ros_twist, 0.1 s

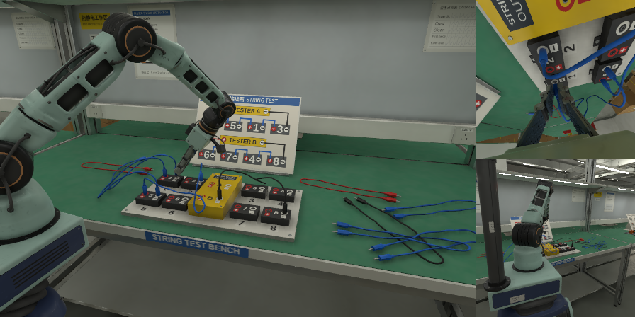R 523 -87 926, -7 57 -82, -99 -12 0, 12. Base. Camera -314 -651 1357, 86 36 -37, 38 -92 -1

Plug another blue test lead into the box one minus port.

twist: {linear: {x: -0.001, y: -0.007, z: -0.061}, angular: {x: 0.00, y: 0.00, z: 0.00}}
gripper: {position: 0.000}
cmd_vel: {linear: {x: 0.000, y: 0.000}, angular: {z: 0.00}}
